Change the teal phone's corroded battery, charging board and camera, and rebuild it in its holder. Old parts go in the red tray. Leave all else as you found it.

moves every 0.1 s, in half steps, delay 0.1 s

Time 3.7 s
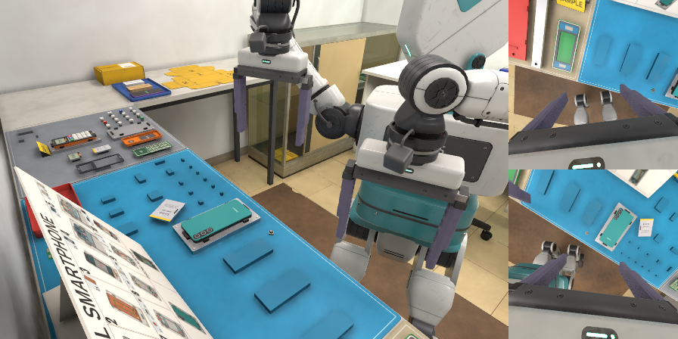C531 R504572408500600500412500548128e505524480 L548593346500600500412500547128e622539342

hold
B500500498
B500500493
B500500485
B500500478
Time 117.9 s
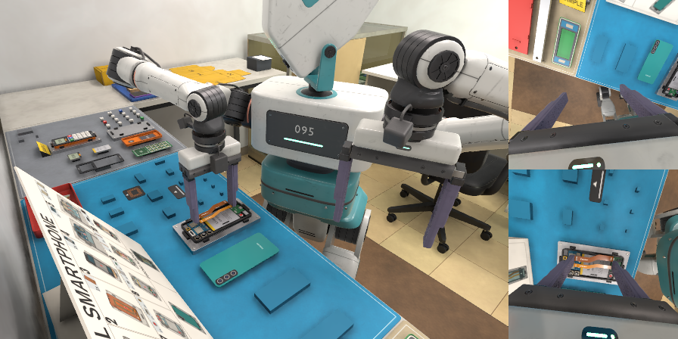C531 R473619400499600500579500561091e417546450 L547587350500600500410500543128e617544361

hold
R499500499499498499500
hold
R500500500500500500500
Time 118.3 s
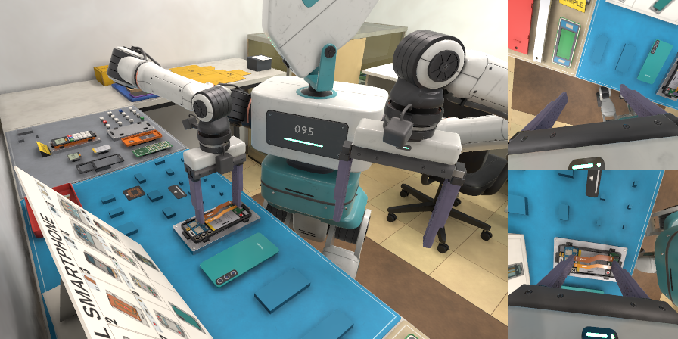C531 R475619400500600500579500562091e418546449 L547587350500600500410500543128e617544361

hold
hold
hold
R499506501
R500512500
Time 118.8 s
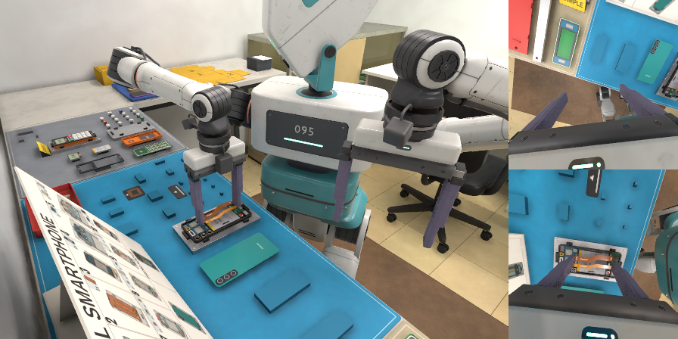C531 R475619400500600500579500562091e418546449 L547587350500600500410500543128e617544361

R500512500
R500510500
R500508500
hold
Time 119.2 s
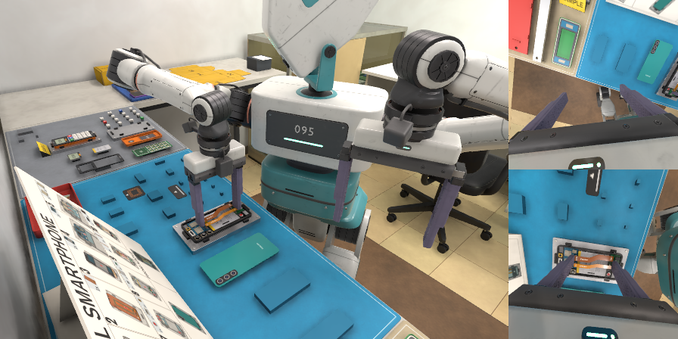C531 R474621400500600500579500562091e418547449 L547587350500600500410500543128e617544361

R500500500
hold
R500500500500500500510
R500500500500500500503
hold
R500494500
R500490500
R500492500500492500500
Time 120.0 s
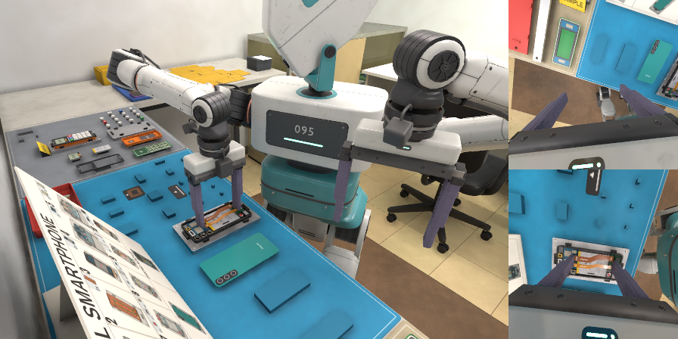C531 R474621400500600500579500562091e418547449 L547587350500600500410500543128e617544361

R500496500500486500500
R500498500500490500500
hold
hold
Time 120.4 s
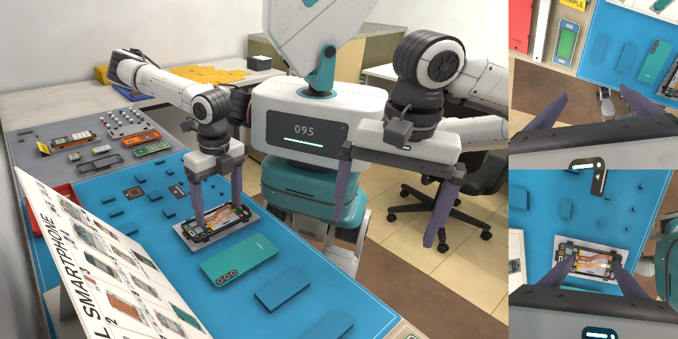C531 R474620400500600500574500567094e417547449 L547587350500600500410500543128e617544361

R500500500500500500480
hold
hold
hold
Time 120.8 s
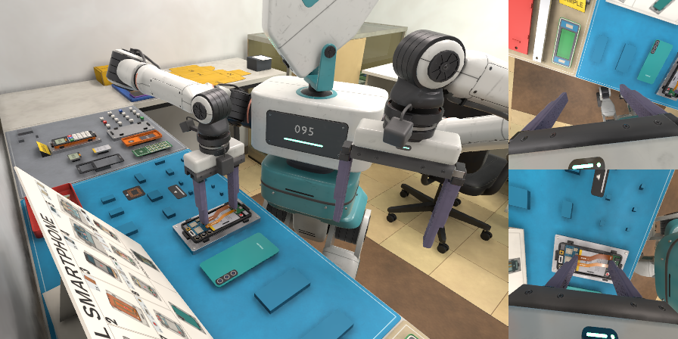C531 R474620400500600500574500567074e417547449 L547587350500600500410500543128e617544361

R500502500
R500510500
R500518500
R500522500e500502497
R500530500
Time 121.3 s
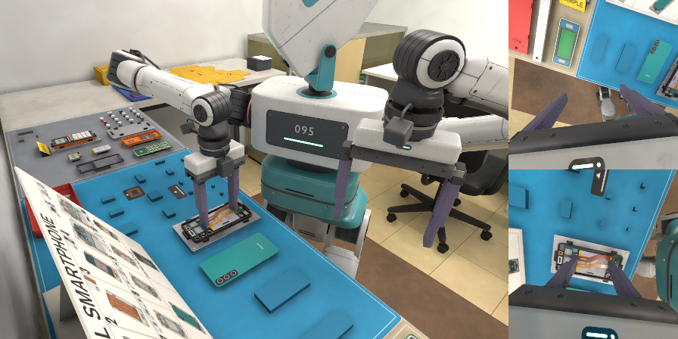C531 R474621400500600500574500567074e417548449 L547586350500600500410500543128e617544361

R499530501
R499528501
R499516501
R500506500
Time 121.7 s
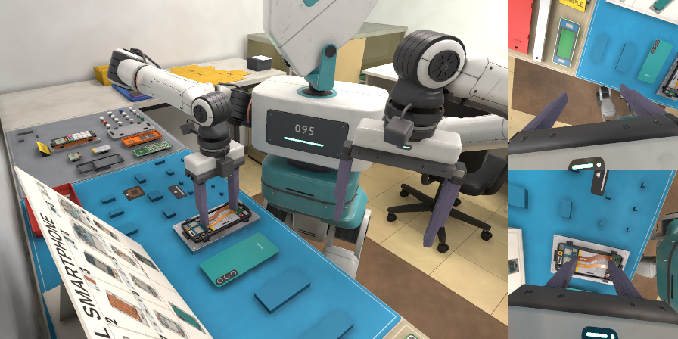C531 R475621400500600499574500567074e417547449 L547587350500600500410500543128e617544361

R500502500
hold
hold
hold
R500508500
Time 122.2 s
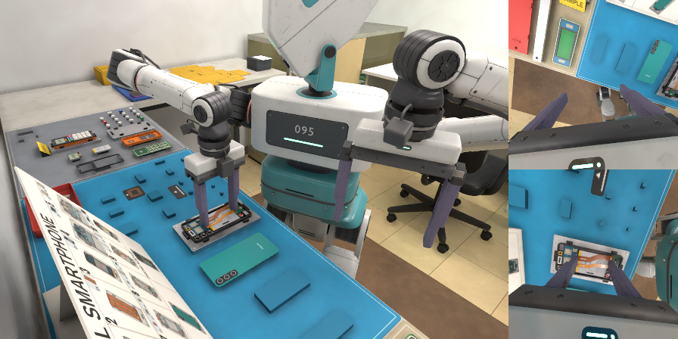C531 R475621400500600500574500567074e418547449 L547587350500600500410500543128e617544361

R500512500
R500512500500504500500
R500512500500508500500
R500512500500510500500
R500512500500510500500
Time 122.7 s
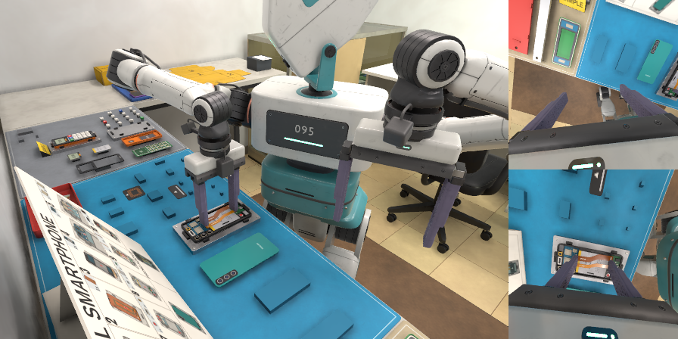C531 R474621400500600500576500565074e417547449 L547587350500600500410500543128e617544361

R500508500
R500504500
R500502500500504500500
hold
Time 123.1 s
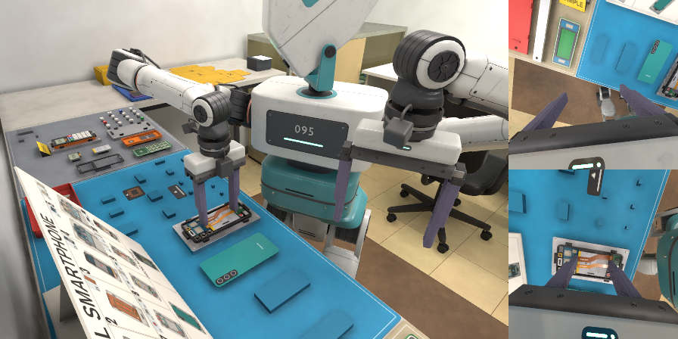C531 R474621400500600500578500563074e418547449 L547587350500600500410500543128e617544361

hold
R500500500500500500500
R500498500500496500500
R500498500500486500500
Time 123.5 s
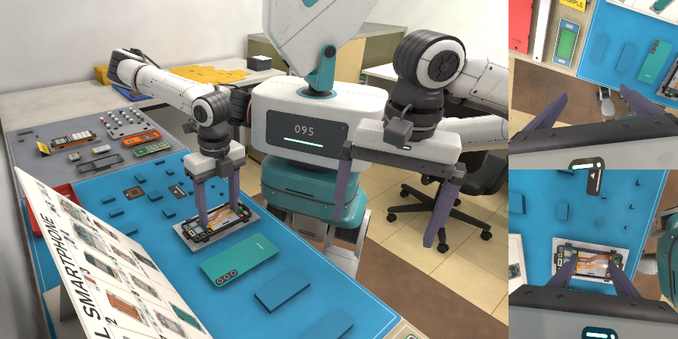C531 R474621400500600500578500563074e418547449 L547587350500600500410500543128e617544361

R500500500500480500500
R500506497500486500500
R500514500500494500500
R500522500
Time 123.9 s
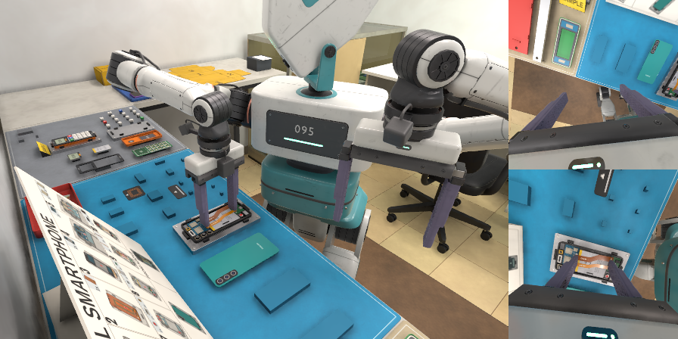C531 R474621400500600500571500571074e417548448 L547586350500600500410500543128e617544361

R500530500
R500532500500504500500
R500532500500508500500e501502496
R500532500500512500500
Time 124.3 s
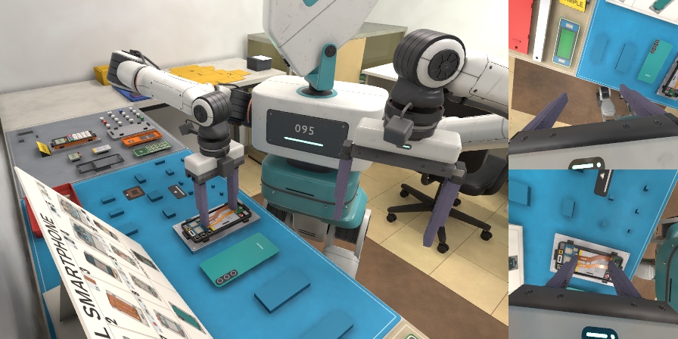C531 R474621400500600499572500570074e417548449 L547587350500600500410500543128e617544361

R500532500501512501500
R500532500501510501500
R500530500500508500500
R500518500500504500500
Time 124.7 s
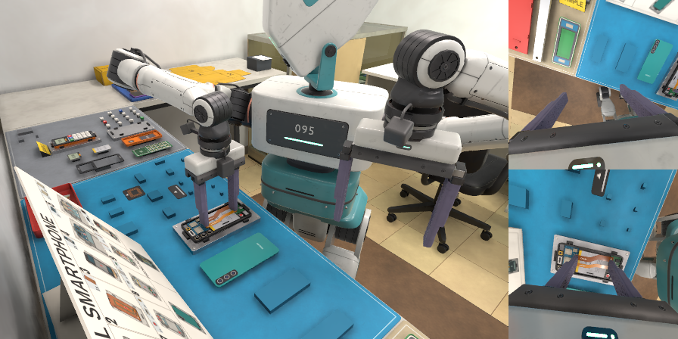C531 R474621400500600500574500567074e418547448 L547587350500600500410500543128e617544361

R500506500500502500500
R500502500
hold
hold
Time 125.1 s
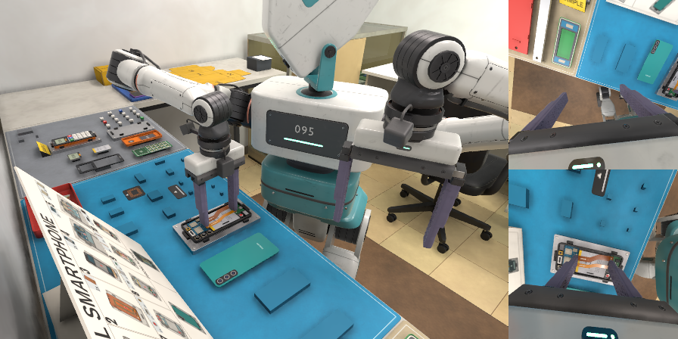C531 R474621400500600500574500568074e418547449 L547587350500600500410500543128e617544361

hold
R499492501
R496482504500502500461
R481480518
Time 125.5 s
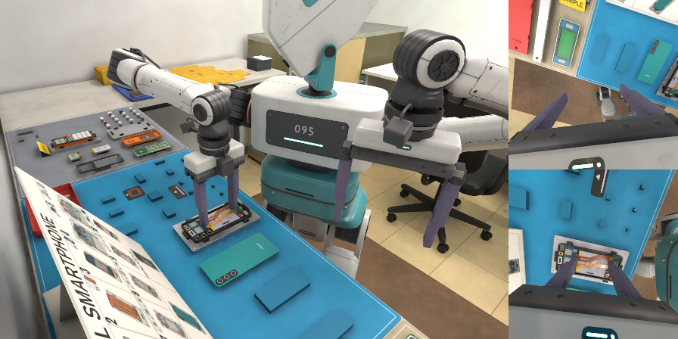C531 R474620400500600500574500567074e417547449 L547587350500600500410500543128e617544361

R464486535500502500500
R447494552500504500500
R433500566501504501500
R427502571503504500500e469540606
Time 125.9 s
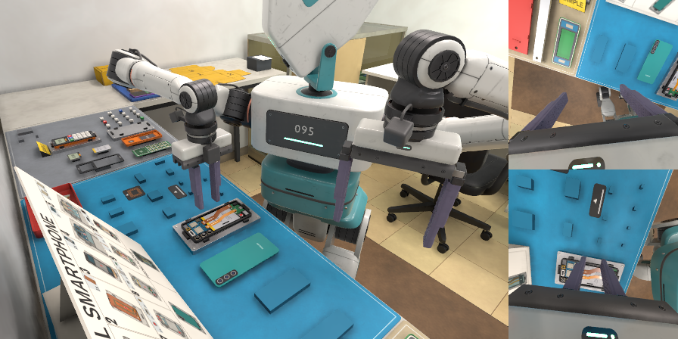C531 R465618409500600499576500565035e413550460 L547587350500600500410500543128e617544361

R426500573501506499500
R428500573501506501500
R433502568501504501500
R446506553501504501500
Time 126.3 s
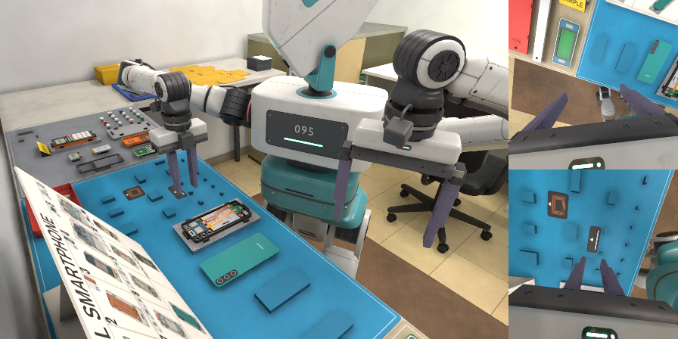C531 R449618425501600499578500562035e407561484 L547587350500600500410500543128e617544361

R461514538
R480520520
R491522506
R499514501
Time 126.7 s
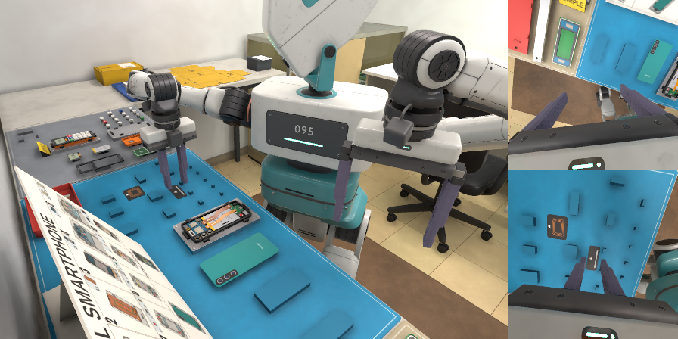C531 R442621432501600500579500561035e408571497 L547587350500600500410500543128e617544361

hold
R500500500
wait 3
R500512500
R500522500
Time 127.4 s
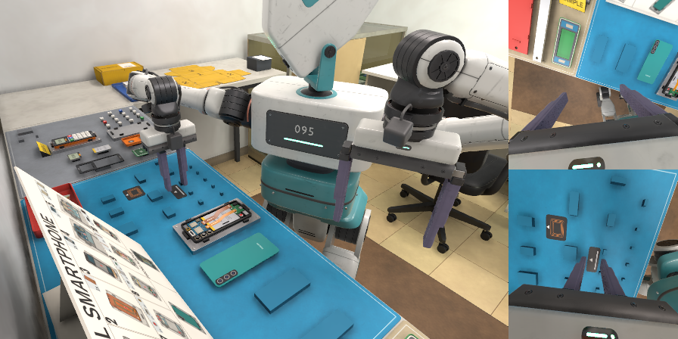C531 R442622432500600500579500561035e408572497 L547587350500600500410500543128e617544361

R500522500
R500516500
hold
hold
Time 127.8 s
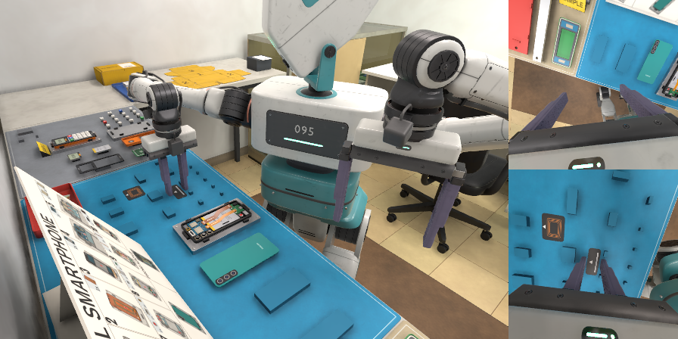C531 R442626432500600500579500561035e408573498 L547587350500600500410500543128e617544361

R499502499500500500490
hold
hold
hold
R500502500
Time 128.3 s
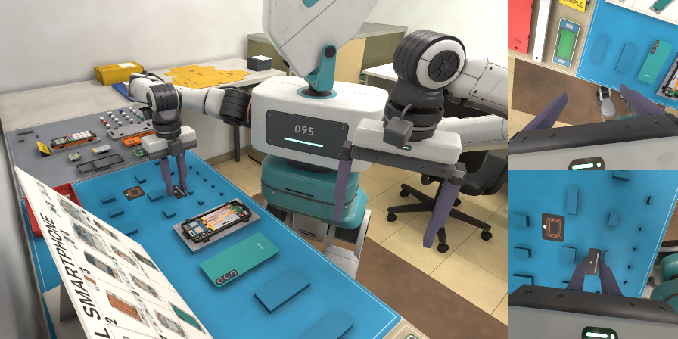C531 R442626432500600500579500561028e408573498 L547587350500600500410500543128e617544361

hold
R500502500500500500496
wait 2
R500488500
R501474499
R513462493
R527458485
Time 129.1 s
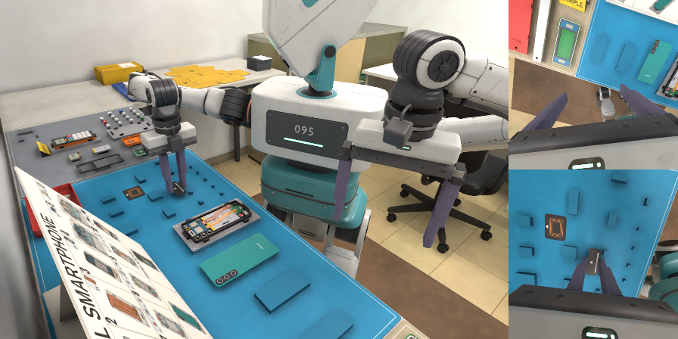C531 R442623432500600500579500561028e407572497 L547587350500600500410500543128e617544361

R550472471500498500500e499444445
R573490457e504432424
R585500450500496500500e510430407
R591502450e518436398
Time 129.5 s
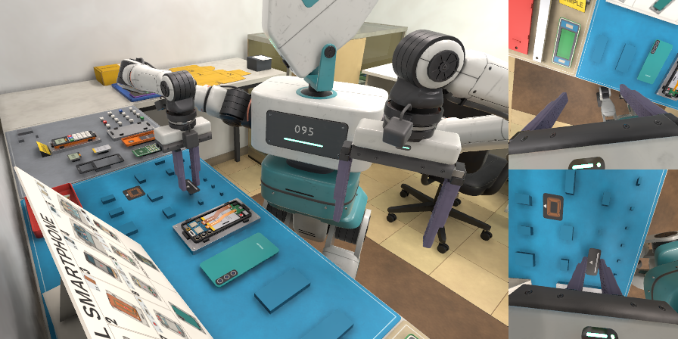C531 R455618425499600500579501562028e407561485 L547587350500600500410500543128e617544361

R593502449e528440394
R591504447499496496500e539448397
R587504449
R578502454499498499500
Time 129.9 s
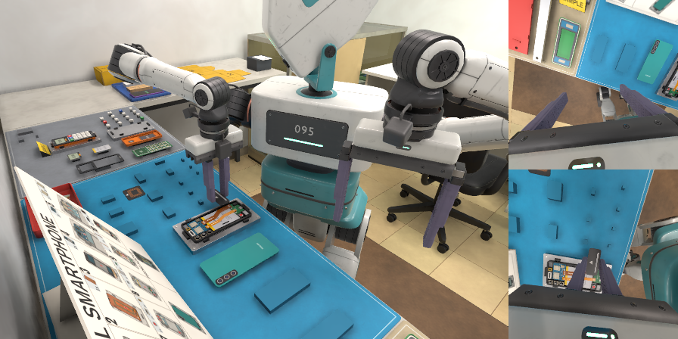C531 R475618413499600501577500564028e414546461 L547587350500600500410500543128e617544361

R557502467499498499500
R534502481
R516500490
hold
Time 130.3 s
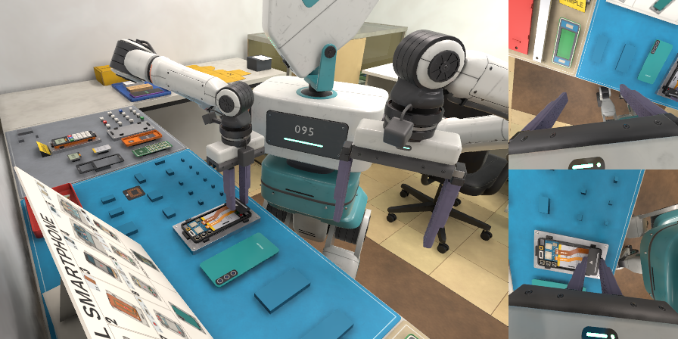C531 R486619407500600500576500565028e422542446 L547587350500600500410500543128e617544361

hold
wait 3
R499500501
hold
hold
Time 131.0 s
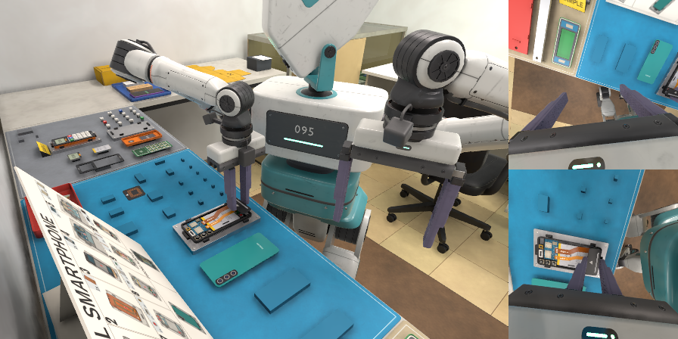C531 R486618407500600500576500565028e422542446 L547587350500600500410500543128e617544361

hold
R500512500500504500500
R500520500500508500510
R500514500500506500505
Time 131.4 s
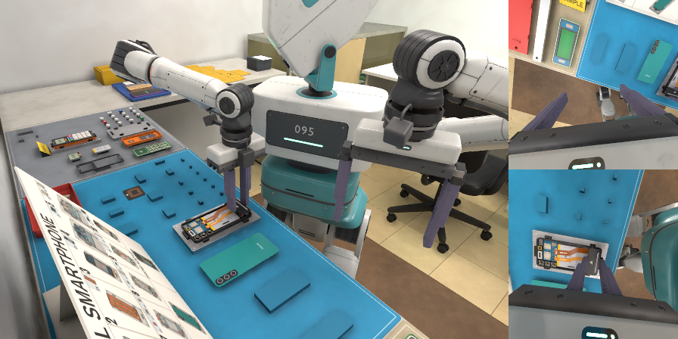C531 R486620407500600500578500563028e422542446 L547587350500600500410500543128e617544361

hold
hold
hold
hold
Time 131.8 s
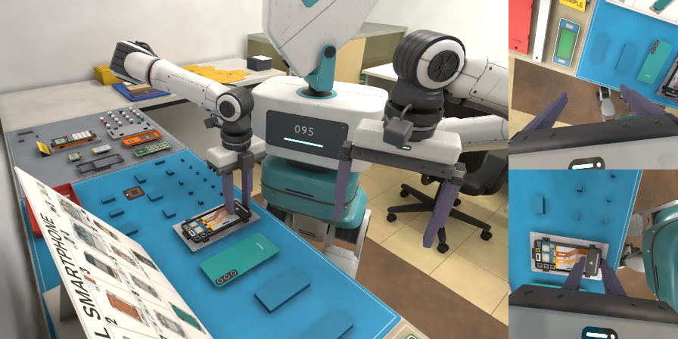C531 R486621407500600500579500562033e422542445 L547587350500600500410500543128e617544361

hold
R500494500
R500490500
R501492499500502500500
R501496499
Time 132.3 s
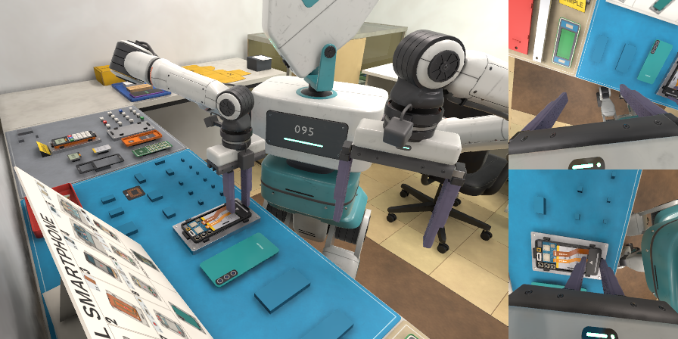C531 R486620407500600500579500562033e422542446 L547587350500600500410500543128e617544361

R500498500
hold
R500500500500500500473
hold
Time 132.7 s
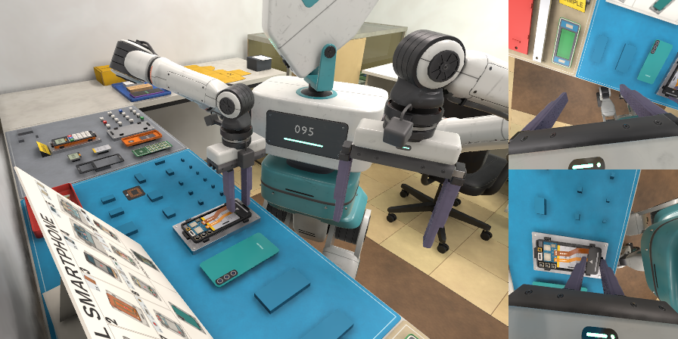C531 R486620407500600500579500561033e422542446 L547587350500600500410500543128e617544361

hold
hold
hold
hold
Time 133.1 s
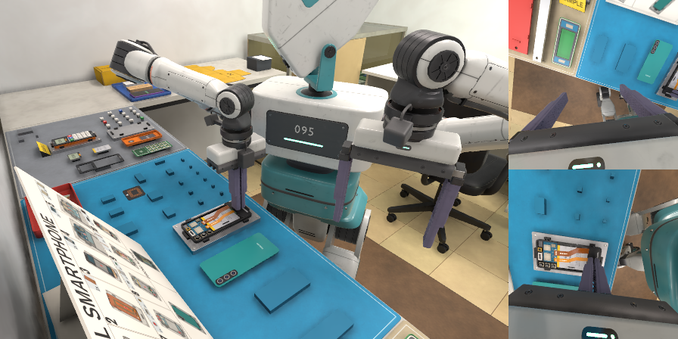C531 R486620407500600500579500561003e422542446 L547587350500600500410500543128e617544361

R500502500
R500510500
R500518500
R500522500
R500530500
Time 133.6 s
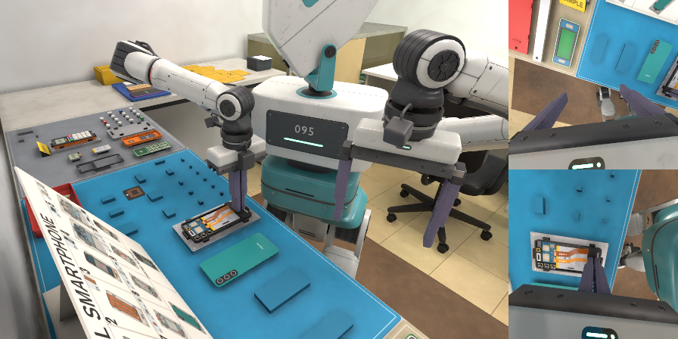C531 R486621407500600500579500561003e422542445 L547586350500600500410500543128e617544361

R500530500
R500528500
R500516500e501500499
R500506500
